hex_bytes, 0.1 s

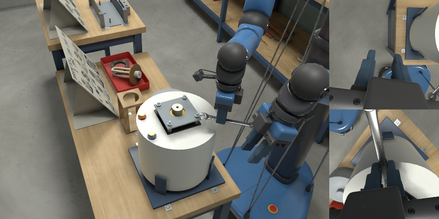R 181 687 683, 0 100 0, -27 0 -96, 13. L 217 608 485, -37 93 -8, -22 0 98, 30. Base. Camera 1691, 1 69 72, 100 -1 0

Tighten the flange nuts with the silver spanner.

7F47FD801800800800FFB800800800800800800AEB800800800
